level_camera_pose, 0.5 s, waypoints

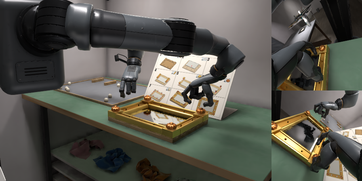R 243 309 992, -3 100 0, -79 -2 62, 28, tips 17 16 108, 27 77 109, 6 44 75, -13 40 66. L -34 307 1101, -2 100 -3, 15 3 99, 28, tips 17 -16 108, 27 -77 109, 6 -44 75, -13 -40 67. Base. Camera 393, 0 25 97, 100 -1 0
R561577498497600500421498562028t500500500i500500500m500500500r500500500 L491577525498600497515503599028t500500500i500500500m500500500r500500500 B500500500

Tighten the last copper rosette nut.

R567580505498600501447498585028m500500499 L495577531500600496464503593028r500500499
